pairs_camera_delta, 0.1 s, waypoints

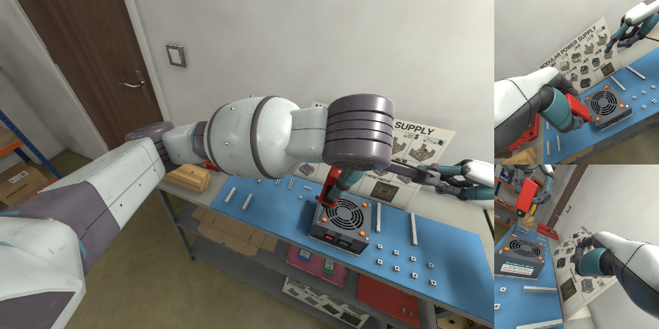R 523 72 595, -32 37 87, -58 -81 13, 0, tips 44 96 117, 40 136 150, 7 50 80. L 216 49 505, 1 70 71, -44 64 -63, 36, tips 17 -30 153, 31 -85 154, 6 -87 154. Base. Head 20 46. Camera 1521, 0 -70 -72

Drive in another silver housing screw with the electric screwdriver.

R: position x=-1 y=+1 z=+0 rotation rx=+0.1 ry=-0.3 rz=-0.1 thumb thumb_x=+1 thumb_y=+0 thumb_z=+1 index index_x=+0 index_y=+1 index_z=+1 middle middle_x=+0 middle_y=-1 middle_z=+0 | L: position x=+0 y=-2 z=-2 rotation rx=-0.2 ry=+0.7 rz=+0.8 grip=-16 thumb thumb_x=+7 thumb_y=-30 thumb_z=-9 index index_x=+0 index_y=+17 index_z=-5 middle middle_x=+0 middle_y=+12 middle_z=-3 | base forward=+0 left=+1 turn_left=+0.0 | head pan=-0.2 tilt=+0.1
